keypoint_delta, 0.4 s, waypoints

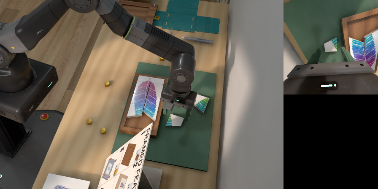R 127 977 714, 0 100 0, -93 0 37, 69. Base. Camera 1039, 0 77 63, 100 0 0

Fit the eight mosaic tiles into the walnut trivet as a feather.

R500533500501499500501499500 B500500500
